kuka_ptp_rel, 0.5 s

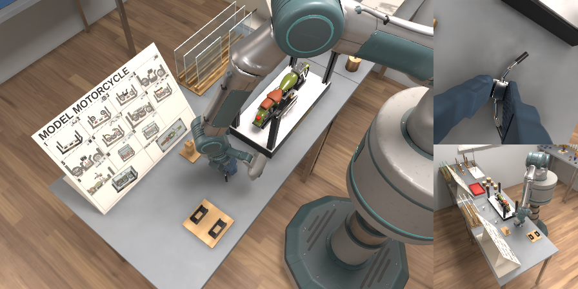R joints -38 62 97 -15 37 -49, 439 270 775, -10 -28 -96, -98 -16 15, 19. Torso joints 267. Base. Camera 132 698 1706, 36 -42 -83, -78 -62 -2

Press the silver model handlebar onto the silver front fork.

PTP_REL {A1 -0.03, A2 -5.10, A3 2.59, A4 0.83, A5 2.37, A6 -1.01}
GRIP(7.3)
